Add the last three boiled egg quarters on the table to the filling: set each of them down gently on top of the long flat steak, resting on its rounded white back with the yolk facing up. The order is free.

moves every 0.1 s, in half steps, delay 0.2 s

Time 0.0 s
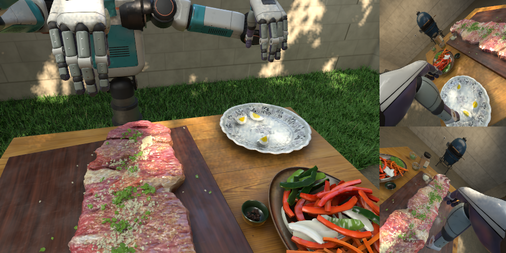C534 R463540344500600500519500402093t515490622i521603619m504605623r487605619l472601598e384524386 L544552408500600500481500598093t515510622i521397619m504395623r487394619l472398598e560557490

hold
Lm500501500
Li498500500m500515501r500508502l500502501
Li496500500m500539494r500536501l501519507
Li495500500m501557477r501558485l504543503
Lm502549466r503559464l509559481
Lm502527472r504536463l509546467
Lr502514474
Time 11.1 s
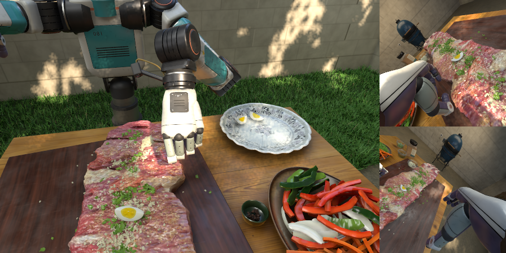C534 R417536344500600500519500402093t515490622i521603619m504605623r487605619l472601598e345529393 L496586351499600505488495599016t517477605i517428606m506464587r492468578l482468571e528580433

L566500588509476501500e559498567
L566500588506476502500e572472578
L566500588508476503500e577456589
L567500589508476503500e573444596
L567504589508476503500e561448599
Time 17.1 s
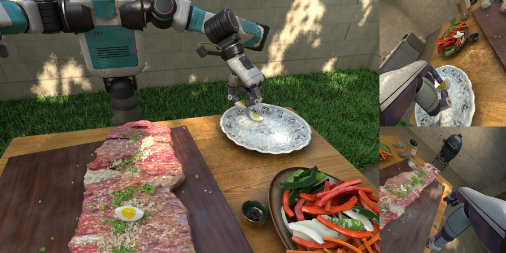C534 R417536344500600500519500402093t515490622i521603619m504605623r487605619l472601598e345529393 L532587394500600500429500570002t518469604i518436604m507468572r492471565l483469558e556569473

L416498435500496500500e463484395
L413498436499496502500e460476403
L415500437500496500500e456466405
L416500435500496500500e453458410
L416500435499496502500e448450416
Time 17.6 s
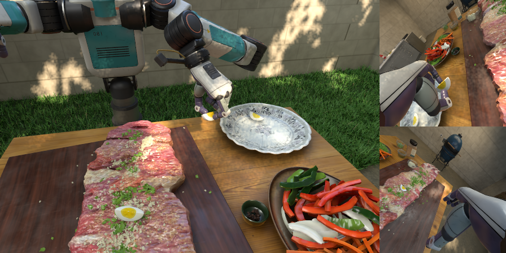C534 R417536344500600500519500402093t515490622i521603619m504605623r487605619l472601598e345529393 L507586375500600500426500567002t518469604i518436604m507468572r492471565l483469558e544565443

L416500435497496501500e442448422
L417502436497496501500e436448427
L418506439499496502500e433448435
L431510448e438454448
L448510460500498500500e448468462
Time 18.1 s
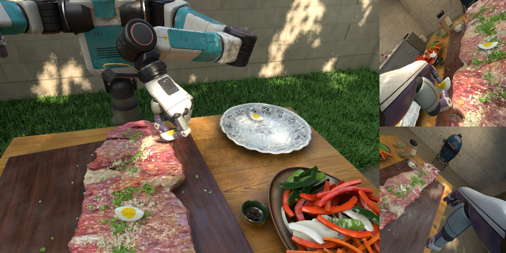C534 R417536344500600500519500402093t515490622i521603619m504605623r487605619l472601598e345529393 L484587357500600500423500564002t518469604i518436604m507468572r492471565l483469558e527550421

L470506477e470488480
hold
hold
hold
hold
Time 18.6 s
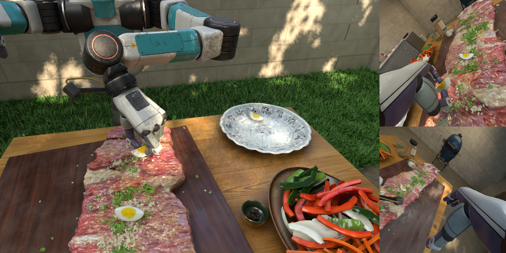C534 R417536344500600500519500402093t515490622i521603619m504605623r487605619l472601598e345529393 L474589349500600501422500563002t518469604i518436604m507468572r492471565l483469558e520546416

hold
hold
L490510490495500497500
L482522480491500492500
L482528483491500489500
L487526491492500490500
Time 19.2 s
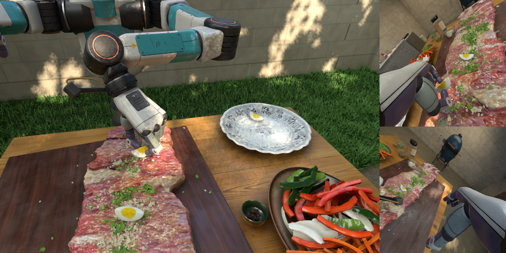C534 R417536344500600500519500402093t515490622i521603619m504605623r487605619l472601598e345529393 L473591347502600498422503563002t518469604i518436604m507468572r492471565l483469558e517548414

L493524495495500494500
L499520497
L503514499
L502508501
hold
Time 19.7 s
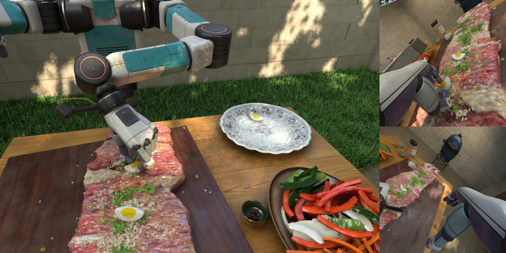C534 R417536344500600500519500402093t515490622i521603619m504605623r487605619l472601598e345529393 L471597345508599493423511562002t518469604i518436604m507468572r492471565l483469558e514551413

L499502502
hold
hold
L499502502
L500504500
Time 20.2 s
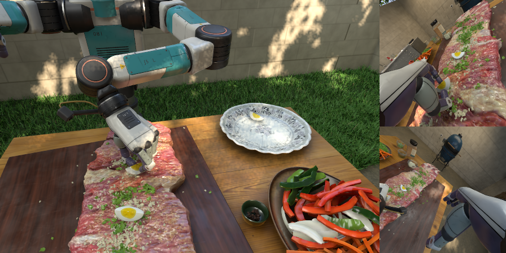C534 R417536344500600500519500402093t515490622i521603619m504605623r487605619l472601598e345529393 L471598345508599493423511562002t518469604i518436604m507468572r492471565l483469558e515551413

L500504500
hold
hold
Li500504499
L502502501t500501501i500499500m500499505r500499502l501500504
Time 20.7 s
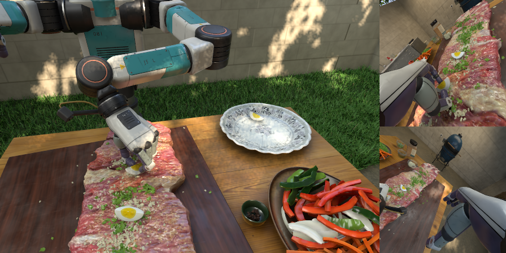C534 R417536344500600500519500402093t515490622i521603619m504605623r487605619l472601598e345529393 L471598345508599493423511562002t518469604i518436604m507468572r492471565l483469558e514551413

Lt499506502i499493501m500499506r500499507l501501507
Lt498510502i499489501m499497509r500500508l500499511
L499500502t499510501i499490501m499497509r499498508
Lt499508500i499495500m500497508l499498505
Lt500505500m500499505l500499502
